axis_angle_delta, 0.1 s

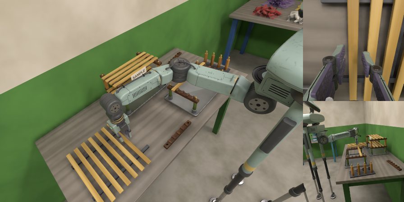R 577 499 836, 0 0 -100, -13 99 0, 30. Base. Camera 99 607 1552, 58 -36 -73, -61 -78 -10

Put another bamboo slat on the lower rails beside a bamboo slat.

position: 0.1 -0.1 -0.4; rotation: 0.78 -0.31 -0.55 0.2
base: 0.0 0.0 0.0
